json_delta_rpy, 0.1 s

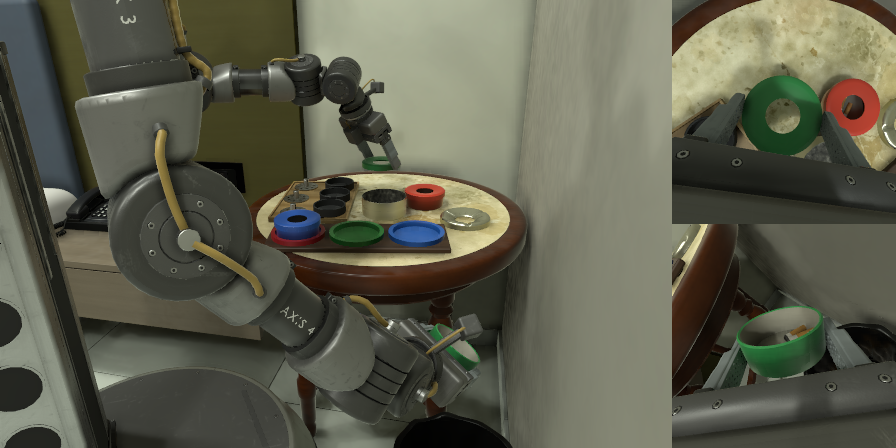R 439 -199 66, 75 48 -46, 30 -86 -41, 78. L 583 275 231, 48 10 -87, 20 -98 0, 85. Base. Camera 56 -697 532, 36 85 -38, 91 -40 -4

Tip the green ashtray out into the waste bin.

{"right": {"position": {"x": 0.1, "y": 0.0, "z": -4.0}, "rotation": {"roll": 0.0, "pitch": 0.5, "yaw": -0.4}, "grip": 0.62}, "left": {"position": {"x": 0.7, "y": 3.1, "z": -1.6}, "rotation": {"roll": 0.1, "pitch": 0.0, "yaw": 0.4}, "grip": 0.68}}
